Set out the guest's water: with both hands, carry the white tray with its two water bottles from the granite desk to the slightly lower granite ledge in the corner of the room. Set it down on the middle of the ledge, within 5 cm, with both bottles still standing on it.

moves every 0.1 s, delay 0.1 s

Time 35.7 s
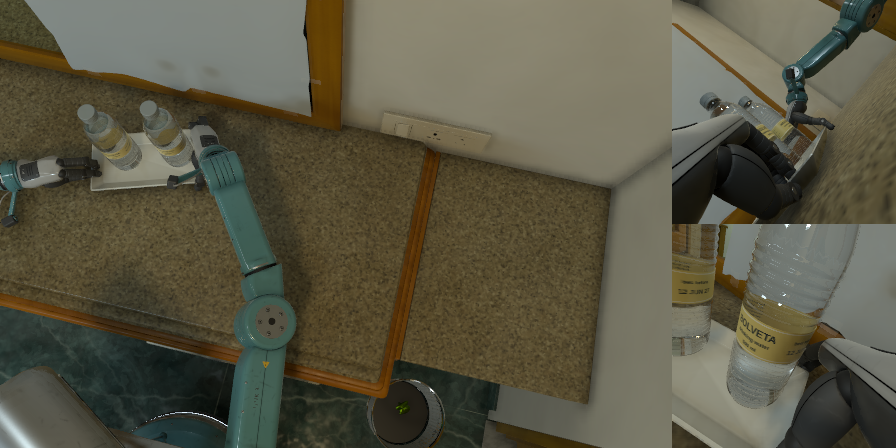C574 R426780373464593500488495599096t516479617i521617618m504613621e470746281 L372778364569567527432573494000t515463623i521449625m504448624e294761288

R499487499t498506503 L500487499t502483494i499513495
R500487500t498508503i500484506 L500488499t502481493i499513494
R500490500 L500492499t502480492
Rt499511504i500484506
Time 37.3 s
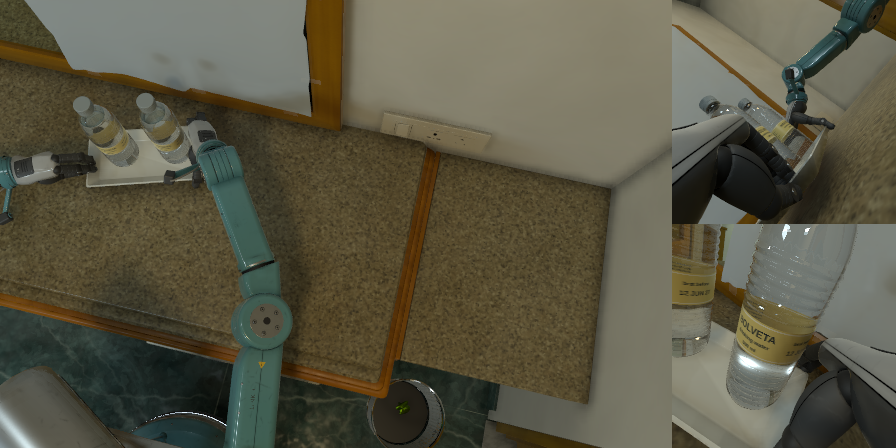C574 R426775373464593500489496599096t516478617i521615619m503612621e469742281 L373773364569567527432573494000t514464623i518450625m504449624e293758288

R511498492 L511498492500501500500t501480492m500501500
R514498488501500500500e531503494 L514499490
R520498483501501500500e539503491 L520498487500502500500
R526497479t497511504m502493501e543504487 L525498483
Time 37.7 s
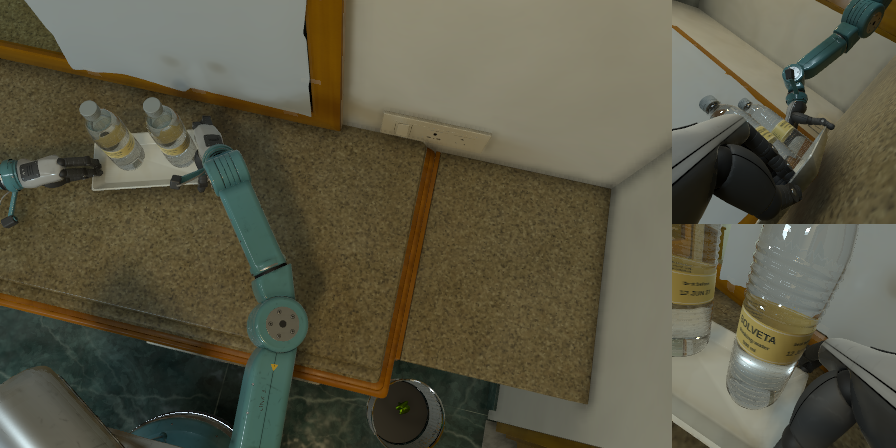C574 R430775370464593500489496599096t516478617i521615619m503612621e477743279 L377773361569567527432573495000t514464623i518450625m504449625e293758287

R532497476501501500500e546505483 L531498479501502500500
R535497473500501500500e546505479 L535498477500502500500
R539497470500501500500e546504475 L538497475500503500500
R540497468501501500500e544504472 L539497474500503500500
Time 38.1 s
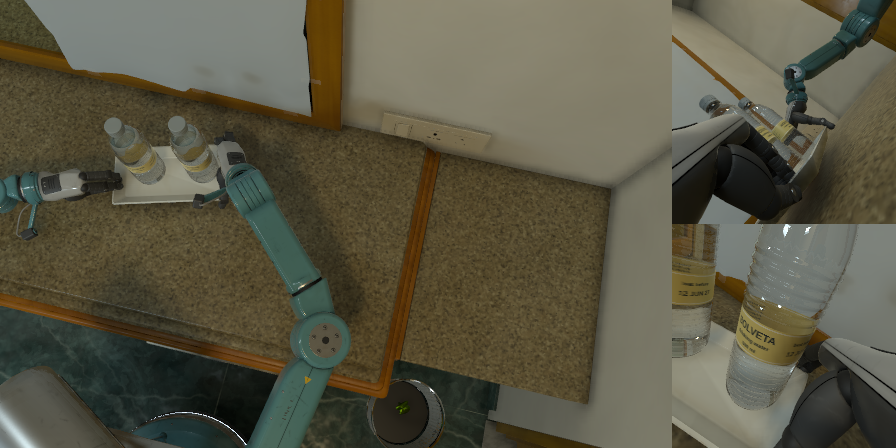C574 R443775360464593501493496600096t515477617i521615619m503612621e496745272 L389773353570567525432573497000t514464623i518450625m504449625e294759288

R540497468501501500500e541503469 L540498474501503500500
R540497468500502500500e537502468 L540498475501503500500
R540497468e534502466 L539498475500503500500
R540497468500501500500e531502465 L540498474500503500500
